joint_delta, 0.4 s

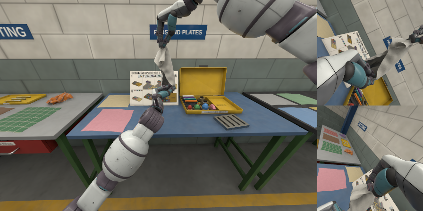R joints 141 31 -70 76 98 -68 0, 861 -19 1315, 18 20 -96, 62 74 27, 0, tips 20 52 151, 28 64 154, 5 62 154. L joints 69 12 -35 114 -16 -47 134, 837 -73 1094, 59 -79 17, -80 -60 -1, 0, tips 21 -50 154, 34 -62 155, 7 -60 154. Torso joints 324. Base. Camera 257 0 1301, 88 0 -48, 0 -100 0

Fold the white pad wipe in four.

R500503499504496501506500t504519492i501485494m501493496 L505510500504518496495500t503471488i494519492m500508496 B500500500
